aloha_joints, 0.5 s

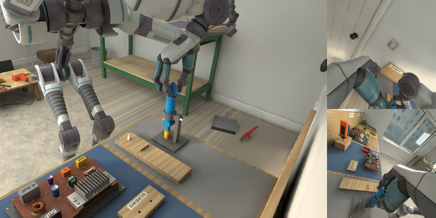R joints 152 2 -116 75 113 -111 164, 761 51 196, 0 -1 -100, -21 -98 0, 23, tips 20 34 153, 34 78 155, 9 78 154. L joints 77 61 2 126 77 -81 104, 667 301 401, 36 -84 -40, -83 -48 27, 119, tips 21 14 152, 30 -130 154, 6 -130 154. Torso joints 288. Camera 1217 -395 488, -64 58 -50, 64 77 8
[1.336, 1.070, 0.031, 2.195, 1.350, -1.419, 1.815, 1.00, 0.021, 0.014, 0.152, 0.030, -0.130, 0.154, 0.006, -0.130, 0.154, 2.652, 0.037, -2.033, 1.304, 1.967, -1.938, 2.858, 0.20, 0.020, 0.034, 0.153, 0.034, 0.078, 0.155, 0.009, 0.078, 0.154, 0.288]

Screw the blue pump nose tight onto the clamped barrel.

[1.332, 1.070, 0.033, 2.197, 1.350, -1.418, 1.815, 1.00, 0.021, 0.014, 0.152, 0.030, -0.130, 0.154, 0.006, -0.130, 0.154, 2.688, 0.083, -2.019, 1.448, 1.804, -1.840, 2.601, 0.24, 0.020, 0.031, 0.153, 0.034, 0.081, 0.155, 0.009, 0.082, 0.155, 0.289]
